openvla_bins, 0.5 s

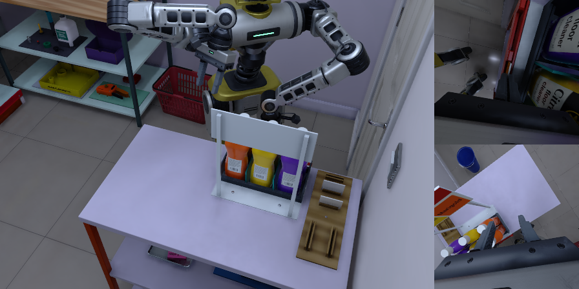R -29 -176 1238, -25 85 47, -76 -48 45, 50. L 202 21 1500, 13 79 60, -34 61 -72, 2. Base. Camera 1103, 0 -70 -72

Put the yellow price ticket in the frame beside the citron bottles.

128 128 128 128 128 128 115 128 128 128 129 130 129 51 128 128 128
